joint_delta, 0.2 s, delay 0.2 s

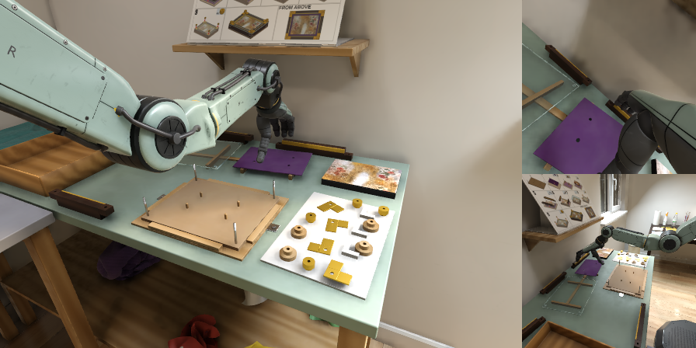R joints -3 42 57 6 -61 -10, 842 75 52, 2 1 -100, 98 20 2, 115, tips 19 -37 132, 27 149 133, 5 149 134, -16 149 129. Torso joints 628. Base. Camera 104 -343 411, 76 47 -46, 51 -86 -3

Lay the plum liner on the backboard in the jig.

R504502472504534493500t500499500i500500500m500500500r500501500
